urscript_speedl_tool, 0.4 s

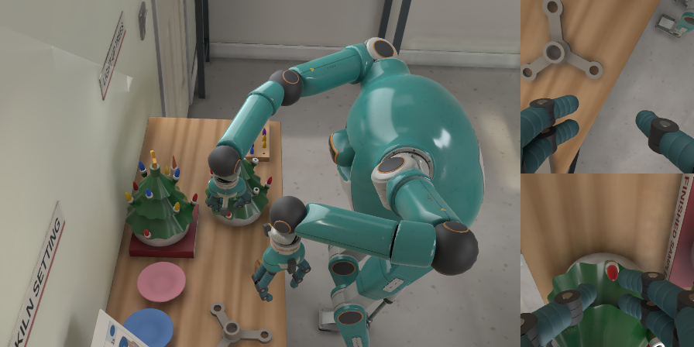R -35 1156 1056, 4 95 30, -100 4 1, 17, tips 0 -18 146, 12 17 146, -12 17 146. L 86 1082 753, 0 100 0, 92 0 40, 48, tips 0 33 146, 12 -32 147, -12 -32 147. Base. Camera 1282, 3 70 71, 100 -4 0

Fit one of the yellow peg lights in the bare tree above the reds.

speedl(in_tool([-0.051, -0.106, -0.042, -0.02, 0.08, 0.00]), a=5) # right
rq_move(230) # right
set_thumb([0.000, 0.009, -0.003]) # right
set_index([0.000, -0.006, 0.000]) # right
set_middle([0.000, -0.005, 0.000]) # right
speedl(in_tool([0.000, 0.000, 0.000, 0.00, 0.00, 0.00]), a=5) # left
rq_move(159) # left
set_thumb([0.000, 0.000, 0.000]) # left
set_index([0.000, 0.000, 0.000]) # left
set_middle([0.000, 0.000, 0.000]) # left
set_base([0.000, 0.000, 0.000])
